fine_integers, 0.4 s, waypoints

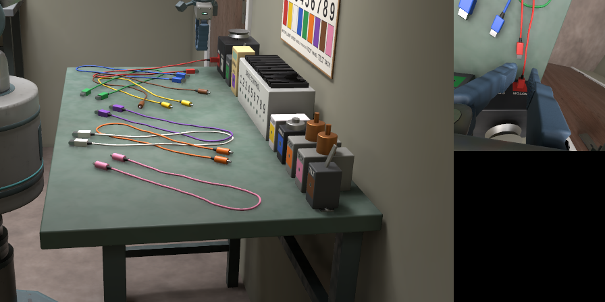R 721 249 90, 6 20 -98, 28 94 21, 24. Base. Camera -87 -1609 520, 41 84 -36, 90 -43 4
72142,24894,9040,4525,30604,3231,2376,0,0,0

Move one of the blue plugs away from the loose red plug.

63347,19943,9863,9891,29331,1919,2377,15,1,-5
